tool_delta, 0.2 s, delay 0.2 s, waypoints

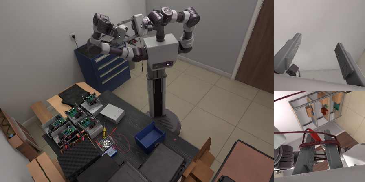R -42 520 975, 86 44 -26, -40 90 18, 21. L -117 399 874, -81 0 -59, -19 -95 26, 75. Camera 2102, -6 68 73, 100 9 0

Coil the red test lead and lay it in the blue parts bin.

R545505497494523502501 L507499470514536510500
